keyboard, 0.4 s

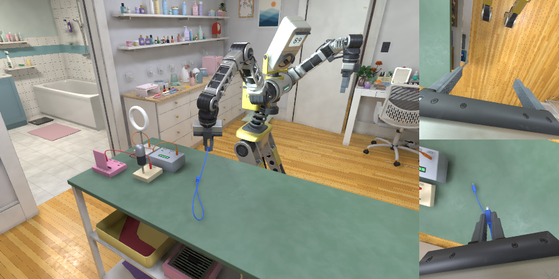R -12 456 911, 1 98 21, 100 1 -7, 11. L 648 287 1199, 0 100 0, 55 0 84, 110. Base. Camera 1485, -1 42 91, 100 2 0

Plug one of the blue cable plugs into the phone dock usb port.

R> r7 w2 k2 q2 x11
